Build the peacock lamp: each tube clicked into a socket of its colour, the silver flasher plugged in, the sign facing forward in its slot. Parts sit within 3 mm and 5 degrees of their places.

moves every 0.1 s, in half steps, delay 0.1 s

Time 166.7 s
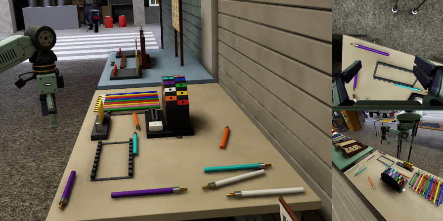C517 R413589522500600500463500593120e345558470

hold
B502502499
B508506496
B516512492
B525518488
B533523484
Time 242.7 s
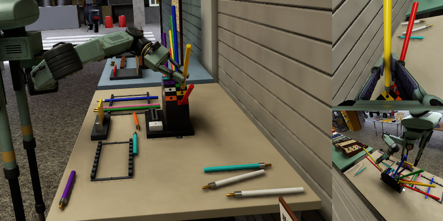C517 R513575592575552459434553447015e422549539

hold
R499502502
R500506506
R498512512
R499514515
R499512515
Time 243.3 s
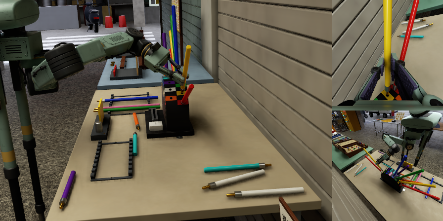C517 R513577594575552459434553447015e424549539

R498514516
R496518522
R498524529503496503500
R499522527504494506500
R500510513503496503500
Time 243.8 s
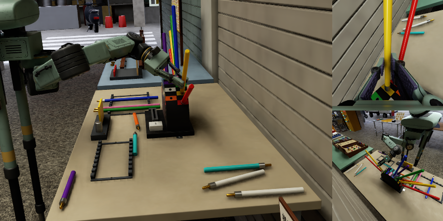C517 R512581598574553459434553447015e428550542

R499498497500500500500
R500496494
hold
hold
R500498500
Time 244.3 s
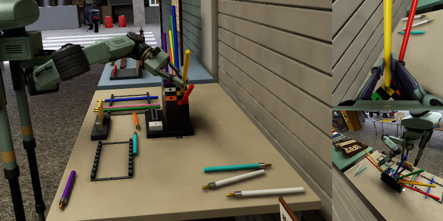C517 R512581598574553459434553447015e427550542

R499500502498500499511
hold
R499502502500500500500
hold
R497500501
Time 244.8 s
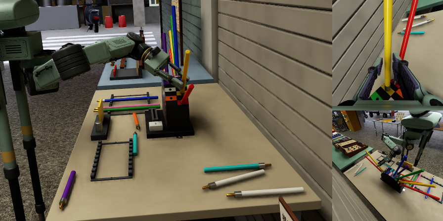C517 R512581598575552459434553447026e428550542

R487490506
R474482512
R459476513501500503500
R450478503501498509500
R447492477498490525500
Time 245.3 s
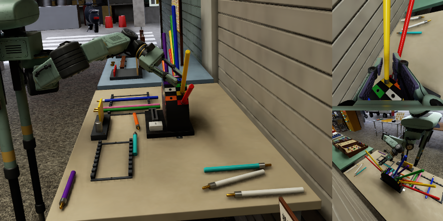C517 R506577600574554459433552447026e427548542

R448510450496482541500
R462530433495474549500
R479544429494468551500
R498548435496470545500
R507544445497474537500
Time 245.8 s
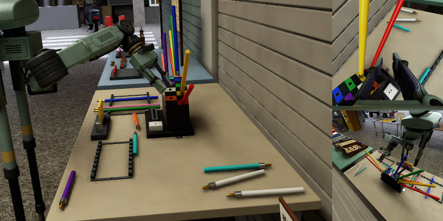C517 R496583586557577470432524431026e412552532

R509534463498480525500
R507522479499488515500
R505510491500494506500
R503502497499498502500
hold
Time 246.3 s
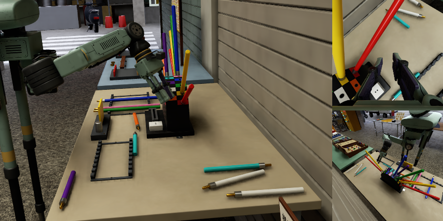C517 R498589579547585476438512422026e409557530

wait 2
B500497500
B501492500
B502486500
B503482500
B504477500
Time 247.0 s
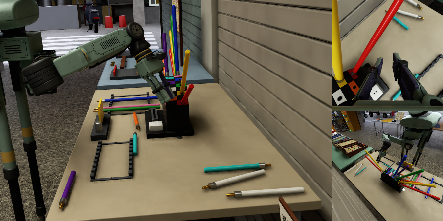C517 R499589577547585476438512422026e410557527

B505472500
B506467500
B507463500
B507461500
B507459500
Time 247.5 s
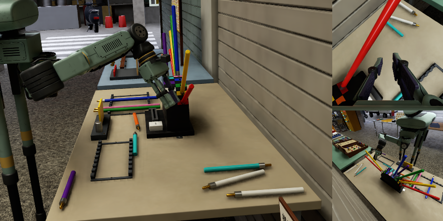C517 R503589562547585476438512422026e414557512

B507458500
B508456500
B508456500
B508456500
B507458500
